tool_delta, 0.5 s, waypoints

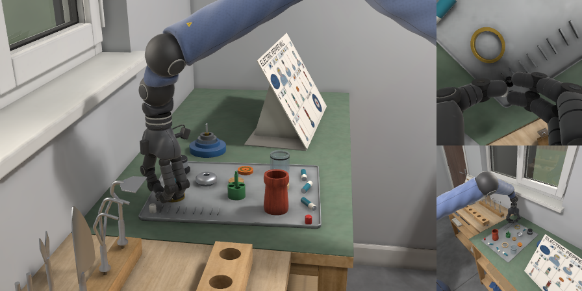R -148 609 1198, -1 100 -1, 63 0 -77, 2, tips 0 -14 159, 15 13 161, -15 8 159. Base. Camera 647, -1 37 93, 100 3 0

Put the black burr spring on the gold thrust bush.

R628440448499501518498t500502498i500496498m500501500 B500500500
